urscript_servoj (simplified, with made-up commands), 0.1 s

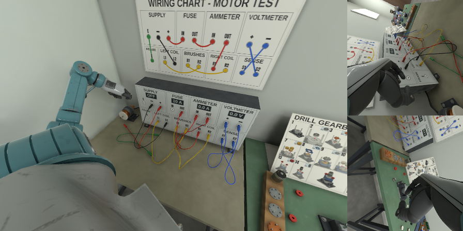R joints -8 30 25 129 52 -83 -52, 376 -371 163, 30 -25 -92, 66 75 0, 11, tips 18 28 106, 17 66 108, 6 43 74. L joints -3 55 58 76 81 -95 -102, 327 673 248, 43 30 -85, -58 82 -1, 12, tips 17 -28 107, 17 -66 108, 6 -44 74. Torso joints 407. Base. Head 46 40. Camera 97 61 633, 53 55 -65, 72 -70 0
right: servoj([-0.1421, 0.5160, 0.4367, 2.2586, 0.9143, -1.4462, -0.8990])
right: rq_move(225)
right: set_thumb([0.018, 0.028, 0.106])
right: set_index([0.017, 0.066, 0.108])
right: set_middle([0.006, 0.043, 0.074])
left: servoj([-0.0523, 0.9553, 1.0084, 1.3241, 1.4060, -1.6601, -1.7735])
left: rq_move(222)
left: set_thumb([0.017, -0.028, 0.107])
left: set_index([0.017, -0.066, 0.108])
left: set_middle([0.006, -0.044, 0.074])
set_torso([0.407])
set_base([0.000, 0.000, 0.0000])
set_head([0.7978, 0.7014])

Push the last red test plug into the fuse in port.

right: set_thumb([0.018, 0.028, 0.107])
right: set_index([0.017, 0.066, 0.107])
right: set_middle([0.006, 0.043, 0.073])
left: servoj([-0.0907, 0.8392, 1.0347, 1.3806, 1.2524, -1.4913, -1.6652])
left: rq_move(223)
set_base([0.000, 0.000, 0.0002])
